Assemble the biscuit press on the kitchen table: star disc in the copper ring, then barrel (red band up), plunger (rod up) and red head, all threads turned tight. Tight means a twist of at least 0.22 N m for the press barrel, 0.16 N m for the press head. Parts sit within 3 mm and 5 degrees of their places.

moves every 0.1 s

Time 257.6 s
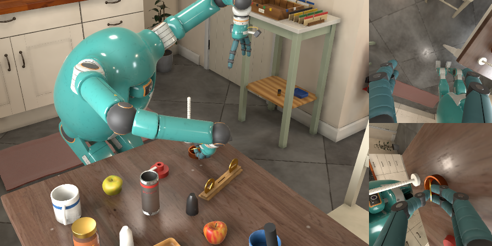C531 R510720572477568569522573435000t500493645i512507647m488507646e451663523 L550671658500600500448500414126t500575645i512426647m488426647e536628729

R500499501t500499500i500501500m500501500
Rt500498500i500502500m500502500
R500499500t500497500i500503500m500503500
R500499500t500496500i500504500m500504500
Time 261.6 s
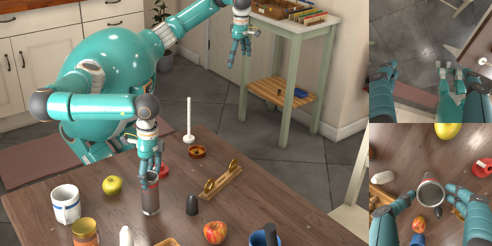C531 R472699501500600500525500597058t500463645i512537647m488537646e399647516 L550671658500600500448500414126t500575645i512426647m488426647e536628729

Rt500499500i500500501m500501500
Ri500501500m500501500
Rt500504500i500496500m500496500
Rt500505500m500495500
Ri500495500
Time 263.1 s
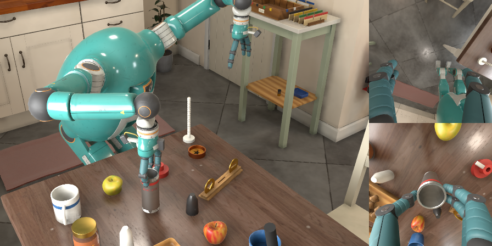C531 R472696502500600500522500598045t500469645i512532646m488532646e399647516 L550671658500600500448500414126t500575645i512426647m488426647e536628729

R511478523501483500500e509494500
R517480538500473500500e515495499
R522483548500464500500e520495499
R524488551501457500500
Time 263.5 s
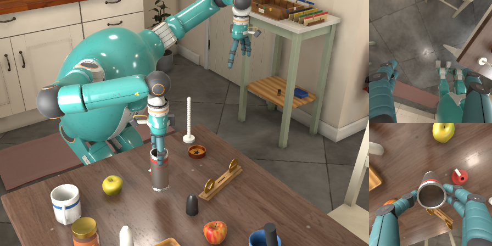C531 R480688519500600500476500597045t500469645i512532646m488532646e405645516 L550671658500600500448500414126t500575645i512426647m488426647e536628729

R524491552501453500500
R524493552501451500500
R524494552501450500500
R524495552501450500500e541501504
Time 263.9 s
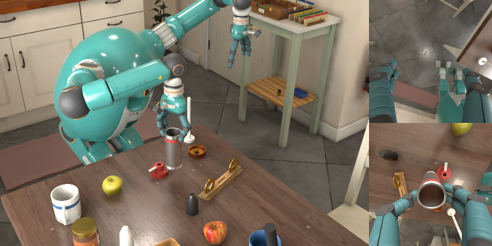C531 R490685543500600500416500554045t500469645i512532646m488532646e420645516 L550671658500600500448500414126t500575645i512426647m488426647e536628729

R525496553501451500500e543499507
R524498553501452500500e544499510
R524500552501456500500
R523502550501461500500
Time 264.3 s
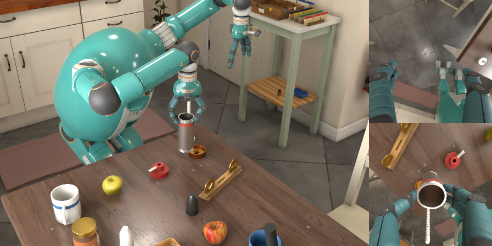C531 R500685566499600500401499487045t500469645i512532646m488532646e440645521 L550671658500600500448500414126t500575645i512426647m488426647e536628729

R520505543501469499500
R515508532501479499500
R507511517501489500500
R502512506500496500500
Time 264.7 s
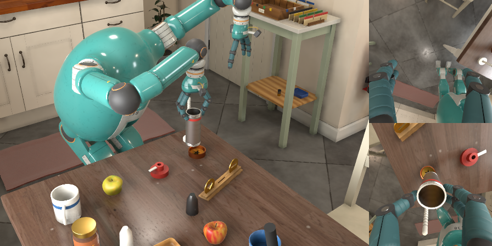C531 R505689578500600500408500460045t500469645i512532646m488532646e453648527 L550671658500600500448500414126t500575645i512426647m488426647e536628729

R500508501
hold
R500500499501500500500
hold
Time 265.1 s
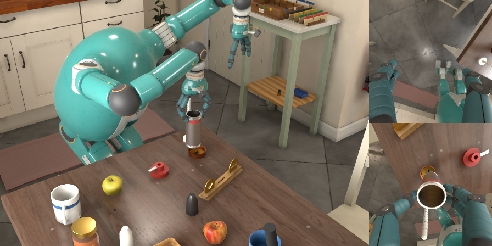C531 R505690578500600500409500460045t500469645i512532646m488532646e453650526 L550671658500600500448500414126t500575645i512426647m488426647e536628729

hold
R507503496500493500500
R513507493500486500500e505502503
R510510495500490500500
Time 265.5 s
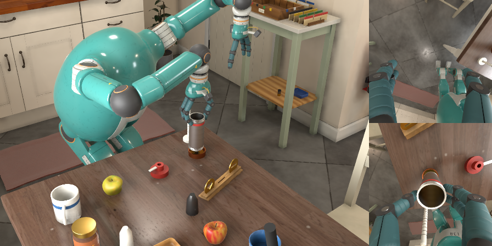C531 R508692577500600501413500450045t500469645i512532646m488532646e454651527 L550671658500600500448500414126t500575645i512426647m488426647e536628729

R503510499
R500511501
R500510500
R500506500
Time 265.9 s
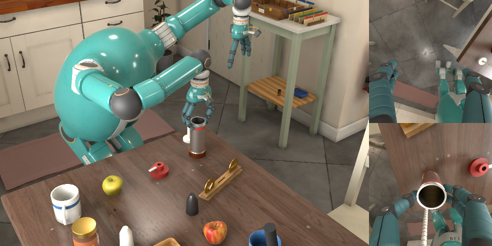C531 R509696576500600501415500448045t500469645i512532646m488532646e454653526 L550671658500600500448500414126t500575645i512426647m488426647e536628729

hold
hold
hold
R500504499499509500500
R500505499499521500500
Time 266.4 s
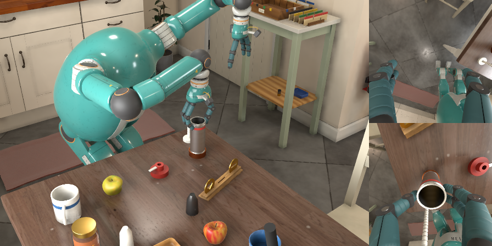C531 R509696577500600500412500453045t500469645i512532646m488532646e454653526 L550671658500600500448500414126t500575645i512426647m488426647e536628729

R500504499500538500500
R500504499500552500500e499496499
R500505499500559501500e497494500
R500505499500560501500e498494500
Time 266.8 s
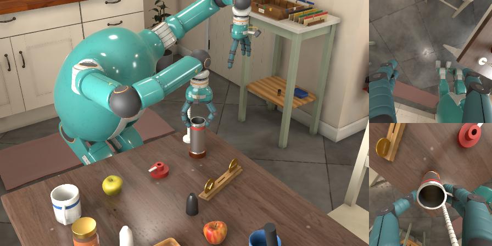C531 R509696576500600500402500521045t500469645i512532646m488532646e454651526 L550671658500600500448500414126t500575645i512426647m488426647e536628729

R500504499499560500500e497495499
R500504499499560500500e498495500
R500505499500560500500e497496499
R500505499500560500500e498496500
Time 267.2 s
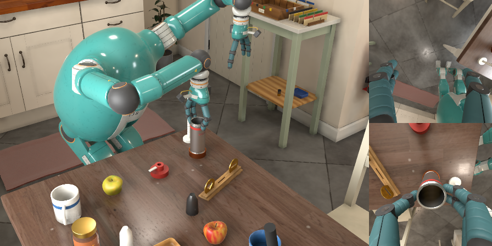C531 R509696576500600500455500589045t500469645i512532646m488531646e452648526 L550671658500600500448500414126t500575645i512426647m488426647e536628729

R500505499499560500500e499494501
R500504499499560501500e500496501
R500505499500560501500e498495500
R500505499500560500500e498493501
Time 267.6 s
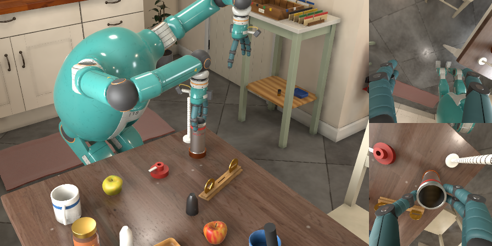C531 R509697576500600501541500591045t500469645i512532646m488531646e452645527 L550671658500600500448500414126t500575645i512426647m488426647e536628729

R500505500499560500500
R500505500499560501500
R500505499499560501500
R500505499499560500500e498493501
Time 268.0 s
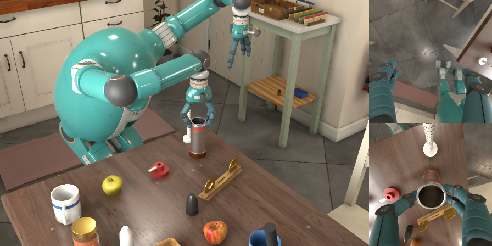C531 R508697576500600500593500536045t500469645i512532646m488531646e451642527 L550671658500600500448500414126t500575645i512426647m488426647e536628729

R500505500499560500500e498490502
R500505500500560500500
R500505499500561501500
R500505499500560501500
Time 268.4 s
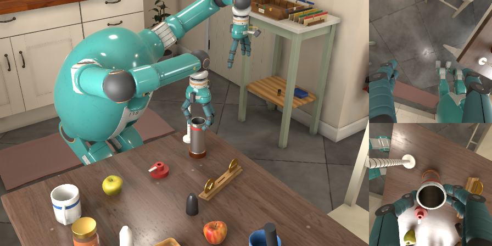C531 R508697576500600500580500440045t500469645i512532646m488531646e450639528 L550671658500600500448500414126t500575645i512426647m488426647e536628729

R500505499499560501500e500492503
R500505499499560501500e500490504
R500505499499560500500e499492503
R500504499499559500500e499492503
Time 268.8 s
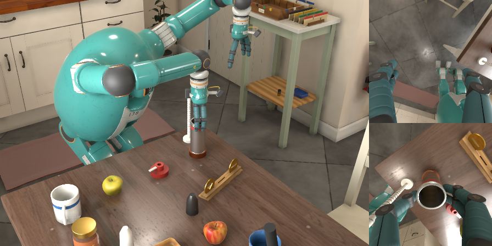C531 R509697577501600500503500400045t500469645i512532646m488531646e450635529 L550671658500600500448500414126t500575645i512426647m488426647e536628729

R500502499500550501500
R500500499500538501500t500522493i500482496m500482495
R500499499500521500500t500508498i500494499m500494499
R500500500500508500500t500499500i500501500m500501500
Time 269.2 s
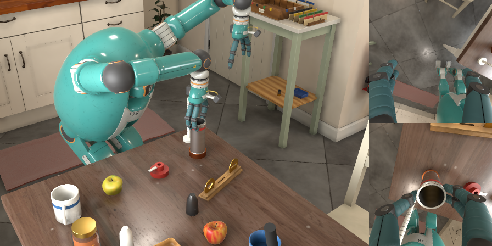C531 R509697576500600500449500414046t500469645i512532646m488532646e450633530 L550671658500600500448500414126t500575645i512426647m488426647e536628729

R500500500t500498500i500502500m500502500
Rt500497500i500503500m500503500
hold
Rt500498500i500502500m500502500
Rt500498500i500501500m500501500
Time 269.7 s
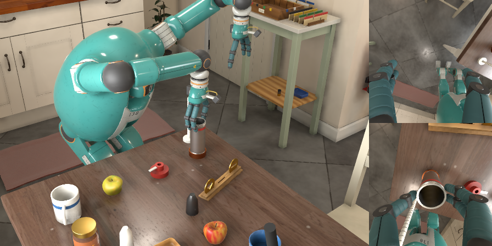C531 R509697576500600500448500415054t500465645i512536646m488535646e450632530 L550671658500600500448500414126t500575645i512426647m488426647e536628729

R500500500500497500500t500495500i500503500m500504500
R500500500500481500500t500493500i500506500m500506500
R500500499500463500500
R500500499501451500500e501506498
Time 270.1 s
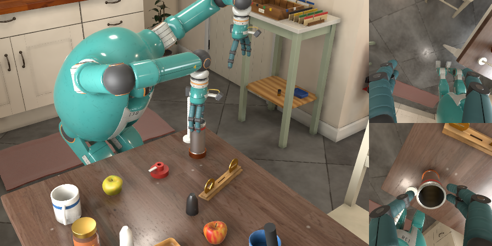C531 R509697576500600500483500401065t500458645i512540646m488540646e450634529 L550671658500600500448500414126t500575645i512426647m488426647e536628729

R500500499501446500500
R500500500501444500500
R499501500500443500500e501507498
R500500500500444500500
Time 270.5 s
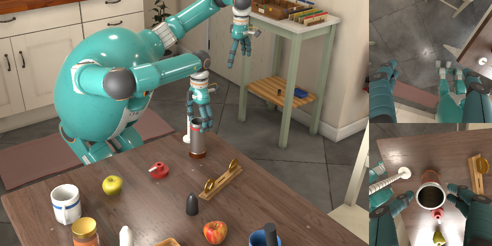C531 R509697576500600500555500416066t500458645i512541646m488541646e450637528 L550671658500600500448500414126t500575645i512426647m488426647e536628729

R500499500501445500500
R500500500501444500500e501507498
R500501500501443500500
R500500500500444500500
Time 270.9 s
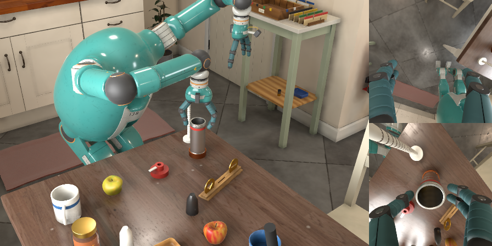C531 R508697576500600500600500496066t500458645i512541646m488541646e451641528 L550671658500600500448500414126t500575645i512426647m488426647e536628729

R500500500500444500500e502506499
R500500500501444500500
R500500500501444501500
R500501500500444500500e502508499
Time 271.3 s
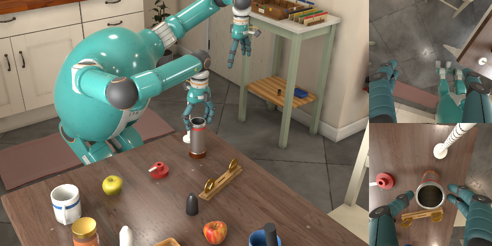C531 R509696576500600500569500573066t500458645i512541646m488541646e452644527 L550671658500600500448500414126t500575645i512426647m488426647e536628729

R501500500500444500500
R500500499501444500500e500504499
R500500500501444500500
R500500500500444500500
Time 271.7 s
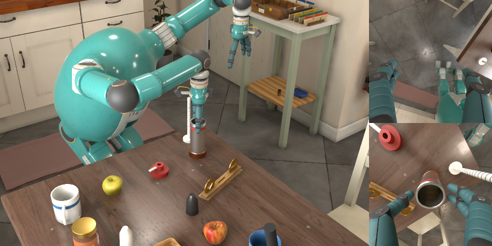C531 R509697576500600500491500600066t500458645i512541646m488541646e452647526 L550671658500600500448500414126t500575645i512426647m488426647e536628729

R500500500500444500500
R500500500501444500500e502506500
R500500500501443501500
R500500500500444500500
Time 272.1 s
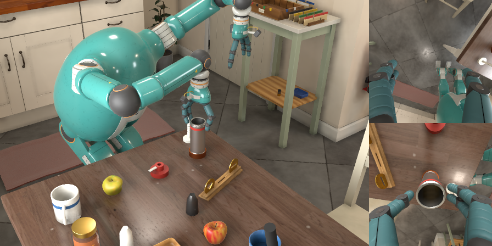C531 R509696576500600500425499567066t500458645i512541646m488541646e453650526 L550671658500600500448500414126t500575645i512426647m488426647e536628729

R500500500500444500500t500501500i500499500m500499500e501504500
R500500500501444500500t500505500i500497500m500497500
R500500500501445500500t500501500i500499500m500499500
R500501500500448500500i500499500e500505499
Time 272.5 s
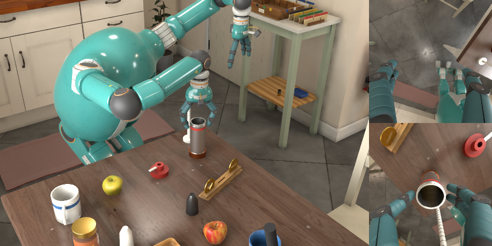C531 R509696576500600500401500488062t500460645i512540646m488539646e454653526 L550671658500600500448500414126t500575645i512426647m488426647e536628729

R500500500500455500500t500504500i500496500m500496500
R500500500500473500500i500495500m500495500
R500501500500491500500i500495500
Rt500505500i500495500m500495500
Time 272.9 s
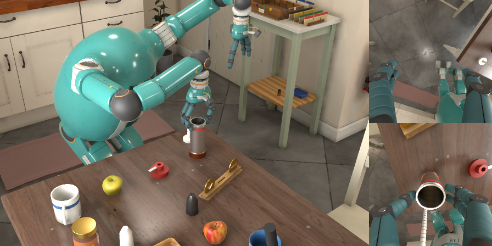C531 R509697576500600500415500448054t500464645i512535646m488535646e454654526 L550671658500600500448500414126t500575645i512426647m488426647e536628729

Ri500495500m500495500
Rt500504500i500495500m500495500
Rt500499500i500495500m500495500
Rt500501500i500499500m500499500
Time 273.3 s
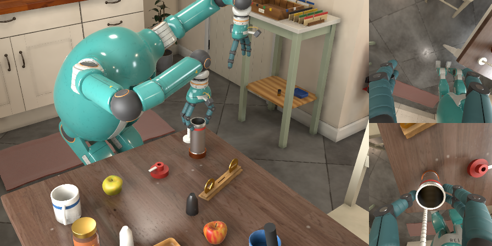C531 R509697576500600500415500448049t500466645i512532646m488532647e454654526 L550671658500600500448500414126t500575645i512426647m488426647e536628729

Rt500512498i500493499m500492499
Rt500524493i500485496m500485496
Rt500530490i500478494m500478494
Rm500477494
Rt500529490i500476493m500476493
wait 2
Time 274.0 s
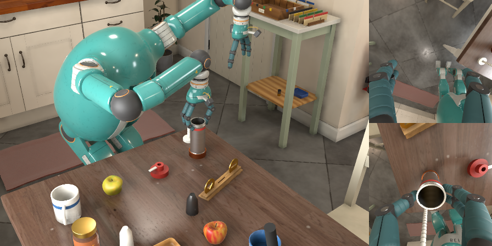C531 R509697576500600500415500448045t500469645i512531646m488531646e454654526 L550671658500600500448500414126t500575645i512426647m488426647e536628729

R500503500500509500500
R500506500500521500500
R500506500500538500500e498497499
R500506500500552500500e499496500
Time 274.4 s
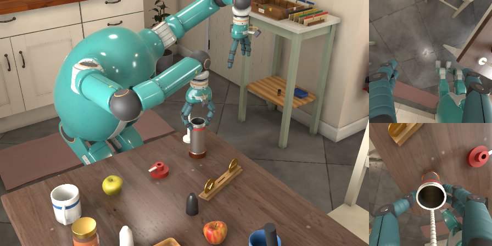C531 R509697576500600500405500468045t500469645i512530646m488531646e454653526 L550671658500600500448500414126t500575645i512426647m488426647e536628729

R500506500500558500500e499497500
R500506500500560500500e500497500
R500506500500560500500e498496500
R500506500499560500500e499497500
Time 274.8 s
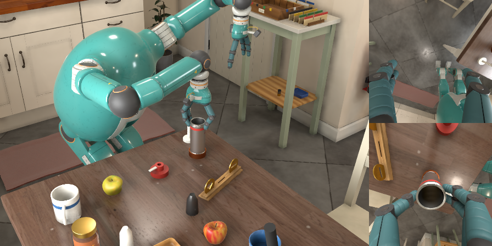C531 R509697576500600500421500561045t500469645i512530646m488531646e453650526 L550671658500600500448500414126t500575645i512426647m488426647e536628729

R500506501499560501500e499496500
R500506501500560500500e499494501
R500506500500560500500
R500506500500559500500
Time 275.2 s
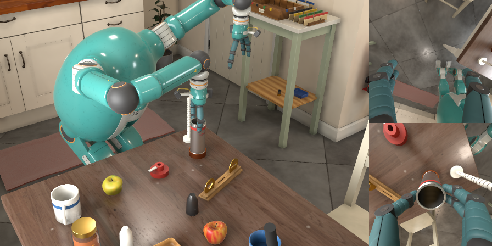C531 R508697576500600500498500600045t500469645i512530646m488531646e452648526 L550671658500600500448500414126t500575645i512426647m488426647e536628729

R500506500499560501500
R500506500499560501500e498494500
R500506500499560500500e499491502
R500506500499560500500e499494501
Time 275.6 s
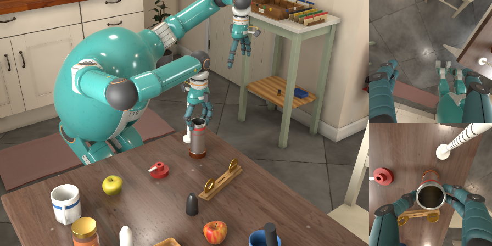C531 R508697576500600500569500572045t500468645i512530646m488531646e452644527 L550671658500600500448500414126t500575645i512426647m488426647e536628729

R500506500500560501500e501496502
R501506500500560501500e499494501
R500506500499559500500
R500506500499560500500
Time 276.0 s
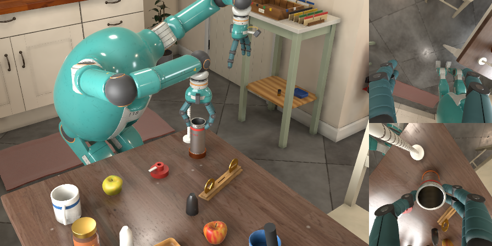C531 R508697576500600500600500491045t500468645i512530646m488531646e451641527 L550671658500600500448500414126t500575645i512426647m488426647e536628729

R500506500500560501500
R500506499500560501500e501494503
R500506499500559501500e499493502
R500506500500560501500e499493502
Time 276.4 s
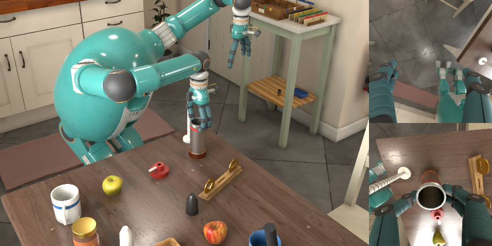C531 R508697576501600500546500411045t500469645i512530646m488531646e450638528 L550671658500600500448500414126t500575645i512426647m488426647e536628729

R500506500500560501500e499493502
R500505500499558501500e499493502
R500502500499549501500e500495502
R500499500500537500500t500522493i500483496m500482496
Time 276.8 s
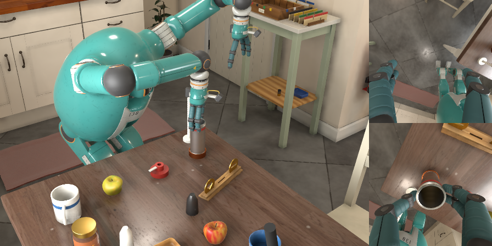C531 R509697576500600500465500406045t500469645i512530646m488531646e450635529 L550671658500600500448500414126t500575645i512426647m488426647e536628729

R500499500500521500500t500508498i500494499m500494499
R500499500500508500500t500499500i500501500m500501500
Rt500498500i500502500m500502500
Rt500497500i500503500m500503500
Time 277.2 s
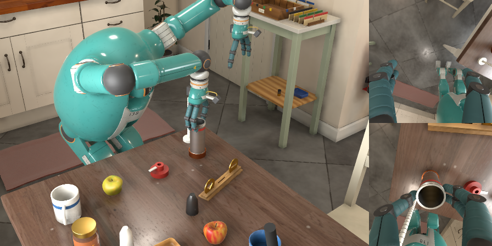C531 R509697576500600500448500415049t500467645i512532646m488532646e450634529 L550671658500600500448500414126t500575645i512426647m488426647e536628729

hold
hold
Rt500499500i500502500m500501500
R500500499500497500500t500496500i500505500m500504500
R500501499500481500500t500493500i500507500m500507500
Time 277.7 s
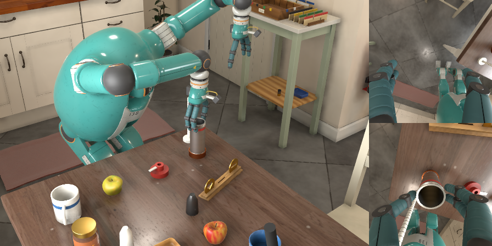C531 R509697576500600500453500412057t500463645i512536646m488536646e450634529 L550671658500600500448500414126t500575645i512426647m488426647e536628729

R500501500501462500500e501504499
R500500500501451500500
R500500500500446500500
R499501500500444500500
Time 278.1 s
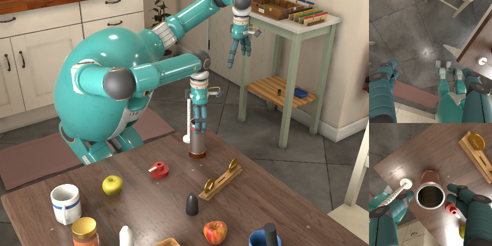C531 R509697576500600500525500403066t500458645i512541646m488541646e450637528 L550671658500600500448500414126t500575645i512426647m488426647e536628729

R500500500501444500500e500505498
R500500500501444500500
R500500500501444500500
R500501500500444500500
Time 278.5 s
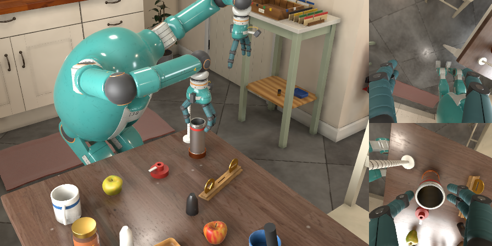C531 R508697576500600500590500455066t500458645i512541646m488541646e451641527 L550671658500600500448500414126t500575645i512426647m488426647e536628729

R500500500500444500500e502507499
R500500500501444501500
R500500500501444501500e502504500
R500500500501444500500
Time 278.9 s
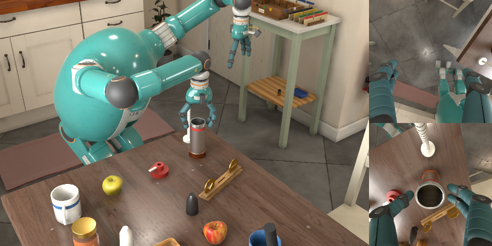C531 R508697576499600500596500527066t500458645i512541646m488541646e452644527 L550671658500600500448500414126t500575645i512426647m488426647e536628729

R500500500501443499500
R500500500500444500500
R500500500500444500500e501505499
R500500500501444500500
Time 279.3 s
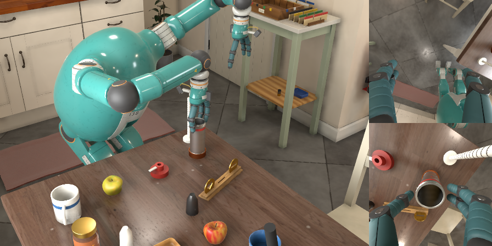C531 R509697576500600500532500595066t500458645i512541646m488541646e452647527 L550671658500600500448500414126t500575645i512426647m488426647e536628729

R500500500501444500500
R500500500500444500500
R500500500500444500500e501503500
R500500500500444500500
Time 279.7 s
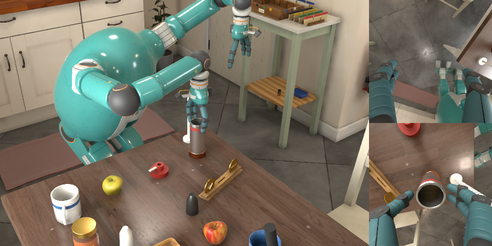C531 R508697576500600500460500592066t500458645i512541646m488541646e453649526 L550671658500600500448500414126t500575645i512426647m488426647e536628729

R500500500501444500500
R500500500501443500500
R500501500500444500500t500501500i500499500m500499500e503505501
R500500500500444500500t500505500i500497500m500497500
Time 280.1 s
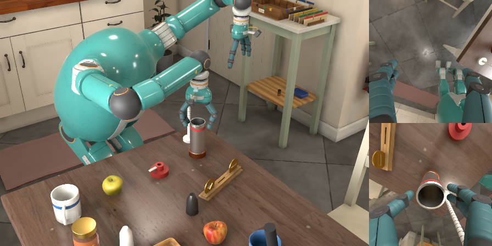C531 R508697576500600500405500530066t500458645i512541646m488541646e454652526 L550671658500600500448500414126t500575645i512426647m488426647e536628729

R500500500501444500500t500501500i500499500m500499500
R500500500501448500500m500499500e501504500
R500500500500455500500t500504500i500496500m500496500
R500500500500473500500i500495500m500495500
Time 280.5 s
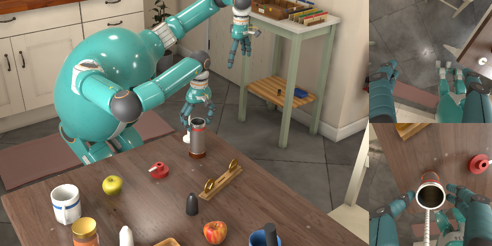C531 R508697576500600500413500450060t500461645i512538646m488538646e454654526 L550671658500600500448500414126t500575645i512426647m488426647e536628729

Rm500495500
R500500500500499500500t500505500i500495500m500495500
Ri500495500m500495500
Rt500504500m500495500
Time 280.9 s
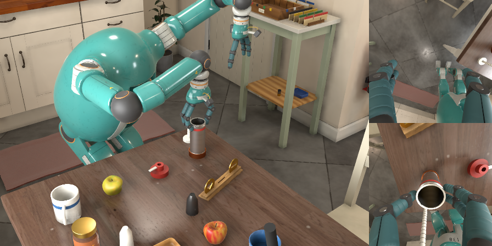C531 R508697576500600500415500448051t500466645i512533646m488533646e454655526 L550671658500600500448500414126t500575645i512426647m488426647e536628729

Rt500499500i500496500m500495500
Rt500504500m500497500
Rt500516497i500489498m500489498
Rt500528492i500482495m500481495
Rt500529490i500479494m500478494
Rt500530489i500477493m500476493
Rm500475493
